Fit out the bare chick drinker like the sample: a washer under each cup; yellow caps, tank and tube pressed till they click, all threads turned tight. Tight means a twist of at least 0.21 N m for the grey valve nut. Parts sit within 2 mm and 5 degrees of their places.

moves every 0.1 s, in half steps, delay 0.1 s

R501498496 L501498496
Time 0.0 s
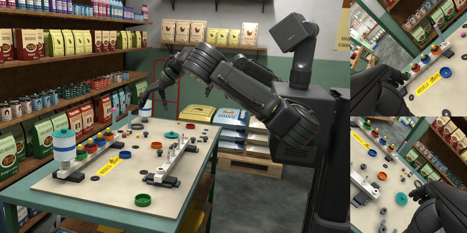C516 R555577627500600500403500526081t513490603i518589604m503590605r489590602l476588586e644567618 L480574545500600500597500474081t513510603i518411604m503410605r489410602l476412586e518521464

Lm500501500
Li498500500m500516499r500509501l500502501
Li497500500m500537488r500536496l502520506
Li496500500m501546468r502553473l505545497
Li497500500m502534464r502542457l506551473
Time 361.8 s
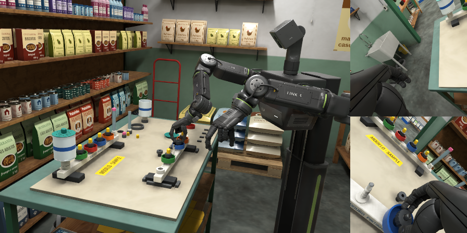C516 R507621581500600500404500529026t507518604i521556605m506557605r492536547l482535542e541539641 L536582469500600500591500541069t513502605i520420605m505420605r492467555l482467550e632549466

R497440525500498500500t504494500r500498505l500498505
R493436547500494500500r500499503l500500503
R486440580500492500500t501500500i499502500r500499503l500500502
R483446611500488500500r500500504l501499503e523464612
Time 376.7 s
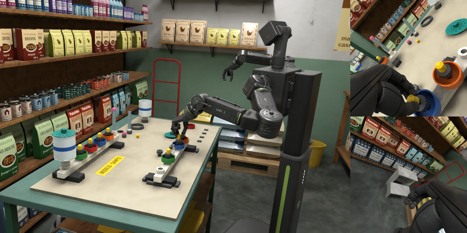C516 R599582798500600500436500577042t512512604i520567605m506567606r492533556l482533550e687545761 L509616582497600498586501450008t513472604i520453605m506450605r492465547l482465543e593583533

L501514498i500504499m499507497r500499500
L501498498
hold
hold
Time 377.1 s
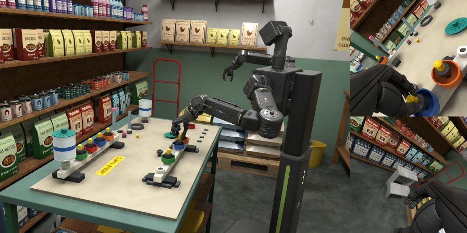C516 R599582798500600500436500577042t512512604i520567605m506567606r492533556l482533550e687545761 L509617582497600498586502450008t513473604i520453605m505451605r492464547l482465543e593582533

hold
hold
hold
L503500499
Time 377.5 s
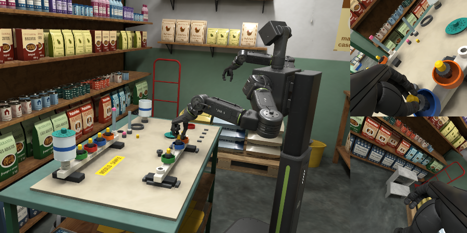C516 R599582798500600500436500577042t512512604i520567605m506567606r492533556l482533550e687545761 L509616582497600498586501450008t513472604i521453605m505450605r492464547l482465543e593582533

L501504498
L501508498
L501510498
L503508499
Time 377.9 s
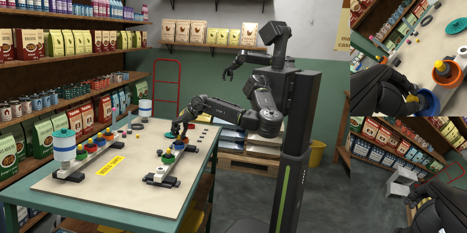C516 R599582798500600500436500577042t512512604i520567605m506567606r492533556l482533550e687545761 L508617582497600498586501449008t513472604i521453605m505450605r492464547l482465543e593582533

hold
hold
hold
Lt500491498i499503499m500506498
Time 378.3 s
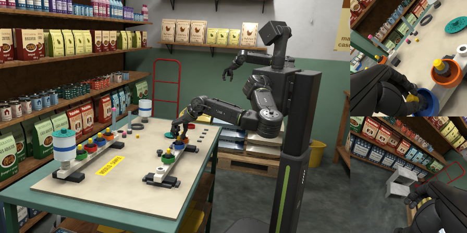C516 R599582798500600500436500577042t512512604i520567605m506567606r492533556l482533550e687545761 L508618582497600498586501449008t513472604i521453605m505450605r492464547l482465543e593582533

Lt500497499i500501499m500502499
Lt500501500i500499500m500500499
L503496499t500501500i500499500m500499500
L503476499t500502500i500498500m500499500
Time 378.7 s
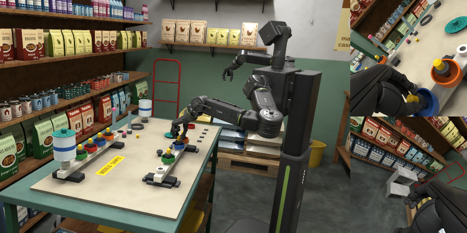C516 R599582798500600500436500577042t512512604i520567605m506567606r492533556l482533550e687545761 L509618582497600498586501450011t513473604i521451605m505448606r492464547l482465543e593582533

L500458500t500502500i500498500m500498500
L484458507t500505500i500494500m500495500r500500501l500500501e472494500
L468472516t500508500i499489500m500492500r500500503l500501503
L466492517500498500500t500506500i499491500r500501503l500501502
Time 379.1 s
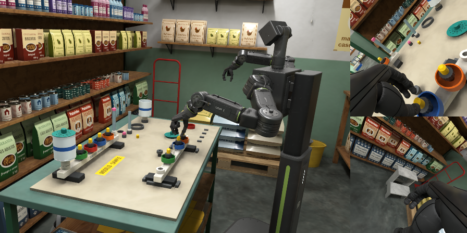C516 R599582798500600500436500577042t512512604i520567605m506567606r492533556l482533550e687545761 L507612583497600498586501449022t513478604i521445605m505443606r492464548l482465544e590581533

L473504513r500502505l501501504
L487510506r500501504l500500503
L497510501500500500500
L501512498r500500502l500500501
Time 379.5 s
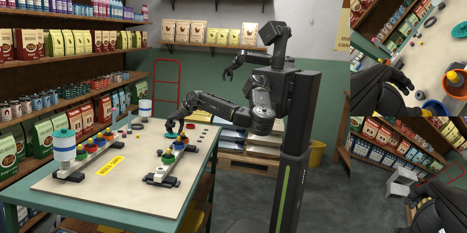C516 R599582798500600500436500577042t512512604i520567605m506567606r492533556l482533550e687545761 L503613585497600498587501450030t513482604i520440605m505440606r492466553l482466548e586580533

L501514496l500500501
L501518496
L502522494r500500501l501501502
L500522494t498501501
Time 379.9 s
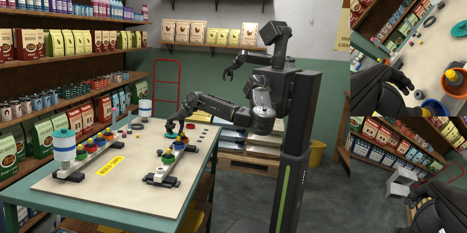C516 R600582798500600500436500577042t512512604i520567605m506567606r492533556l482533550e687545761 L503614585497600497587501450029t513481604i520440605m505440606r492466555l482466549e586580533

hold
hold
hold
L496510494t499507501i500497500m500497500
L498502495
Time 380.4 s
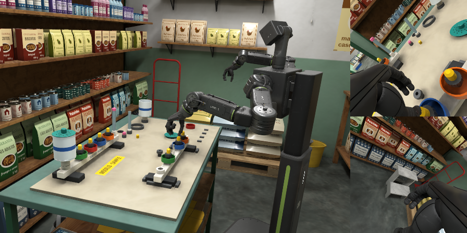C516 R600582798500600500436500577042t512512604i520567605m506567606r492533556l482533550e687545761 L504614585498600497587500450028t513480604i520439605m505439606r492466555l482467550e586580533

L498490495t498508502e504506501
L498478499t498508502
L488464515502498501500t498507501
L473458537t500500499
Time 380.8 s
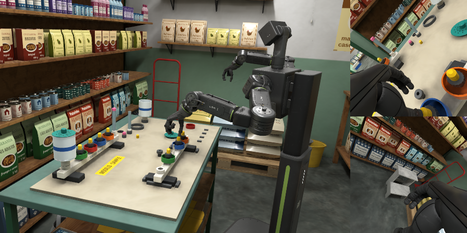C516 R599582798500600500436500577042t512512604i520567605m506567606r492533556l482533550e687545761 L503613584498600497587500450039t512488606i520437605m505437606r492466555l482467550e585580533

L451466565502496501500t501497499e413472514
L431478589502494501500e388460523
L417488603502492501500e372454536
L413492608502492501500t500499500e368440548
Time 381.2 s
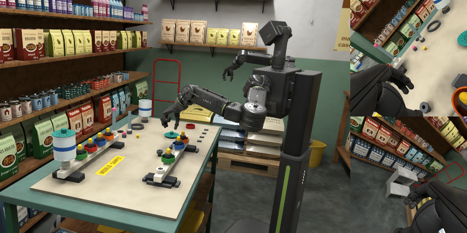C516 R599582798500600500436500577042t512512604i520567605m506567606r492533556l482533550e687545761 L495608595498600498588501452037t512486605i520437605m505437606r492466555l482467550e569574536

L414494611502492501500e373436558
L416494611502492501500
L416494611
L414494611502492501500
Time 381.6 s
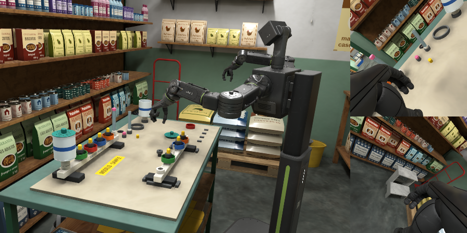C516 R599582798500600500436500577042t512512604i520567605m506567606r492533556l482533550e687545761 L481607612499600499590500456036t512485605i520437605m505437606r492466555l482467550e548563547

L414494611502492501500
L414494611502492501500
L414494611502494501500e416446624
L414494611502494501500
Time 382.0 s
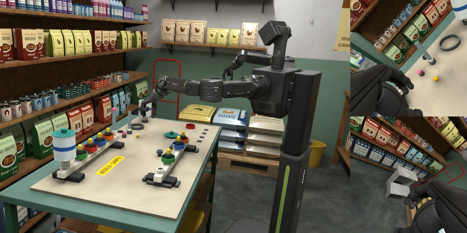C516 R599582798500600500436500577042t512512604i520567605m506567606r492533556l482533550e687546761 L466606630500600499592500460036t512485605i520437605m505437606r492466555l482467550e533554564

L413492610502492501500
L414492611501492503500
L418494606501492503500
L425496600503494503500
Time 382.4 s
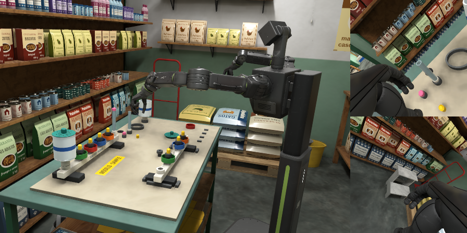C516 R599582798500600500436500577042t512512604i520567605m506567606r492533556l482533550e687546761 L452605648501600499593499463036t512485605i520437605m505437606r492466555l482467550e523550587

L437496581504494501500
L453496561
L471498536
hold
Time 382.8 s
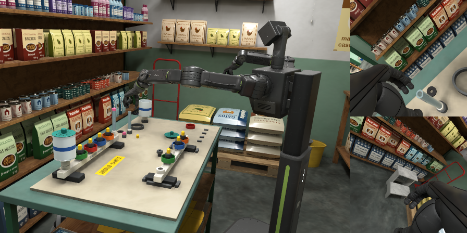C516 R599582798500600500436500577042t512512604i520567605m506567606r492533556l482533550e688546761 L442605661501600501594500466036t512485605i520437605m505437606r492466555l482467550e520552604

hold
hold
L501498498
hold
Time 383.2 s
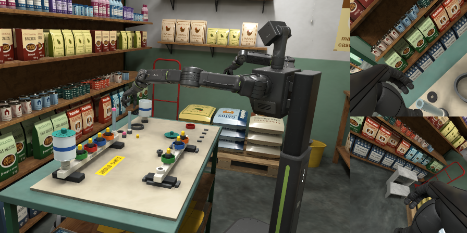C516 R599582798500600500436500577042t512512604i520567605m506567606r492533556l482533550e688546761 L441605663500600501594500466036t512485605i520437605m505437606r492466555l482467550e520552605

hold
L503518499
L501536496497500501500
L501552496e499518515
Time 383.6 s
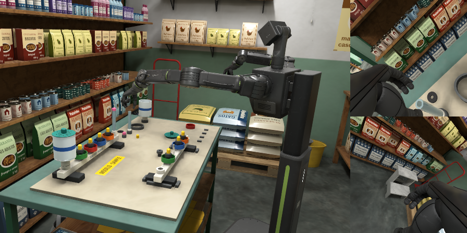C516 R599582798500600500436500577042t512512604i520567605m506567606r492533556l482533550e688546761 L441607663500600501594500466036t512485605i520437605m505437606r492466555l482467550e520553605

L501556496
L503546499
L503534499
hold
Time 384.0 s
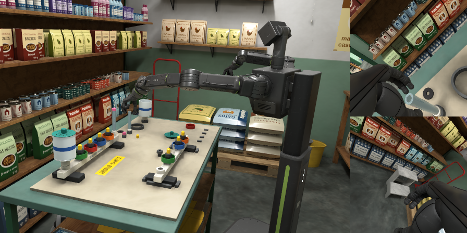C516 R599582798500600500436500577042t512512604i520567605m506567606r492533556l482533550e688546761 L441615663500600500594500466036t512485605i520437605m505437606r492466555l482467550e520556607

L501508496
hold
hold
hold
L504498500t500494500i500506500m500506500
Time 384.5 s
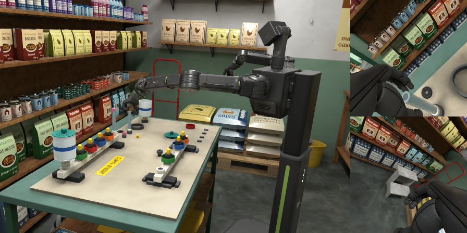C516 R599582798500600500436500577042t512512604i520567605m506567606r492533556l482533550e688546761 L441616663500600500594500466036t512485605i520437605m505437606r492466555l482467550e520557607

L504498501
Lt500494500i500506500m500506500
Lt500494500i500506500m500506500
L503498499500502500500t500495500i500506500m500506500
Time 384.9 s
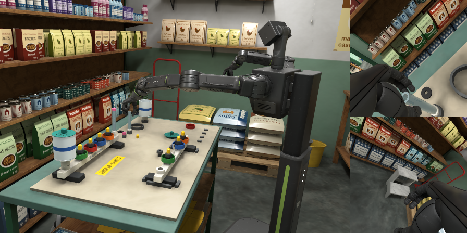C516 R599582798500600500436500577042t512512604i520567605m506567606r492533556l482533550e688546761 L441616663500600500594500466021t513478605i520444606m505444606r492466555l482467550e520557607

Lt500495500i500506500m500506500
Lt500494500i500506500m500506500
Lt500499499i500506499m500502499
L503500497500502500500i500506500
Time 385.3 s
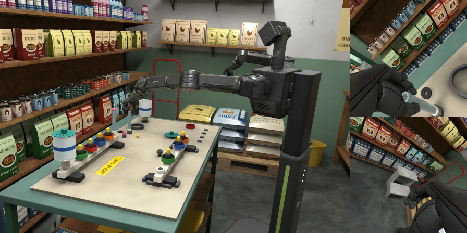C516 R599582798500600500436500577042t512512604i520567605m506567606r492533556l482533550e688546761 L441616663500600500594500465012t513475605i520451606m505449606r492466555l482467550e520557607

L503498497t500494499i499502500m500504499
L503492497t501488498i499502499m500506499r500500499l500500499
L503484499t501486497i499503498m500507498r500500497l500500498
L503472499
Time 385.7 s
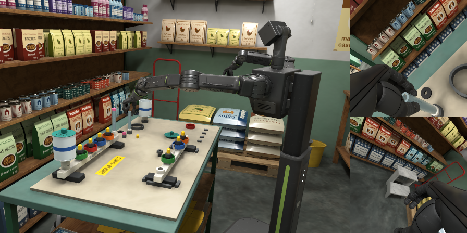C516 R599582798500600500436500577042t512512604i520567605m506567606r492533556l482533550e688546761 L441615663500600499594500465010t513473605i520453605m506449607r492466554l482467549e520557607

L503460499i499505498m499509496l501500498
L501446496500498500500r500500498l501500498
L501438496t501488496r500500498
L501438496500496500500
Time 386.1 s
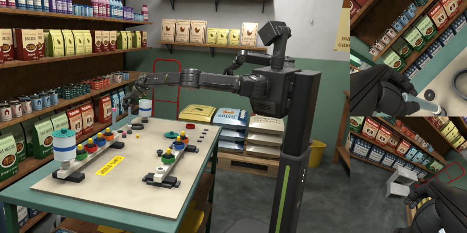C516 R599582798500600500436500577042t512512604i520567605m506567606r492533556l482533550e688546761 L441608663500600499594500465009t513473605i520454605m505449606r492466551l483467547e520554606

L503446497t500487496r500500498l500500498
L503464497
hold
Li499503499r500499498l500499498
